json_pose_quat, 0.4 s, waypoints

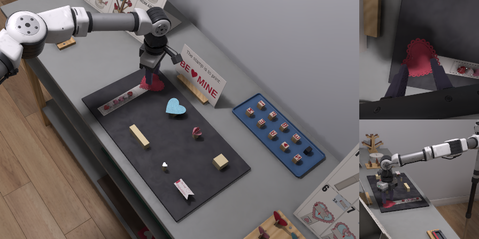R 901 67 40, -5 -2 -100, -91 -42 5, 42. Base. Camera 330 -573 1040, 43 37 -82, 74 -66 9
{"arm": {"position": [0.901, 0.067, 0.040], "rotation": [0.021, 0.842, -0.538, -0.015], "gripper": 0.042}, "base": [0.000, 0.000, 0.000]}

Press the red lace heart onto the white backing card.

{"arm": {"position": [0.912, 0.068, 0.040], "rotation": [0.023, 0.754, -0.656, -0.018]}}
